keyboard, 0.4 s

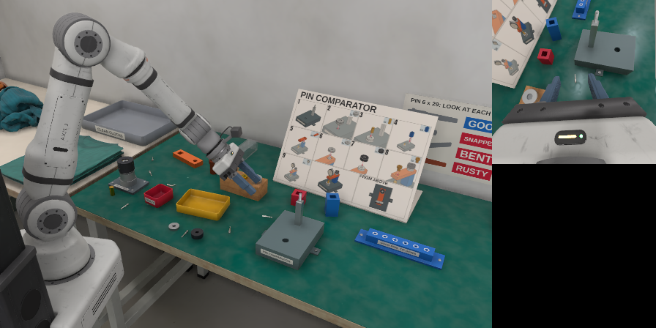R 20 639 1027, 71 69 -16, -22 0 -98, 54. Camera 746, 0 49 87, 100 0 0

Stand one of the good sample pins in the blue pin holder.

> d19 f45 s4 x34
